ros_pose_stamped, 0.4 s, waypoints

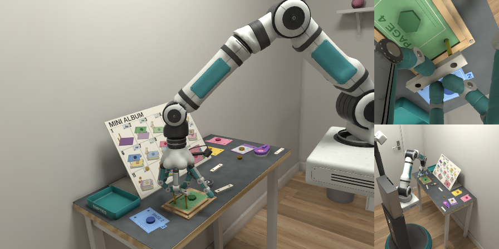R 505 363 869, -1 7 -100, 9 99 7, 15, tips 0 -17 133, 100 -33 140, 9 12 132, -9 12 132, -99 -32 140. Base. Camera -28 1002 1339, 58 -76 -29, -81 -58 -7
pose: {position: {x: 0.5053, y: 0.3632, z: 0.8686}, orientation: {x: -0.044, y: -0.998, z: -0.033, w: 0.006}}
gripper: {position: 0.0146}
thumb: {thumb_x: 0.0000, thumb_y: -0.0166, thumb_z: 0.1332}
index: {index_x: 0.1004, index_y: -0.0328, index_z: 0.1397}
middle: {middle_x: 0.0088, middle_y: 0.0118, middle_z: 0.1325}
ring: {ring_x: -0.0086, ring_y: 0.0118, ring_z: 0.1322}
little: {little_x: -0.0994, little_y: -0.0324, little_z: 0.1404}
base: {forward: 0.0000, left: 0.0000, turn_left: 0.000}

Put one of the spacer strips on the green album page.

pose: {position: {x: 0.5056, y: 0.3637, z: 0.8641}, orientation: {x: -0.044, y: -0.998, z: -0.034, w: 0.006}}
gripper: {position: 0.0001}
thumb: {thumb_x: 0.0000, thumb_y: -0.0122, thumb_z: 0.1299}
index: {index_x: 0.1002, index_y: -0.0327, index_z: 0.1400}
middle: {middle_x: 0.0076, middle_y: 0.0081, middle_z: 0.1298}
ring: {ring_x: -0.0082, ring_y: 0.0073, ring_z: 0.1295}
little: {little_x: -0.0992, little_y: -0.0324, little_z: 0.1408}
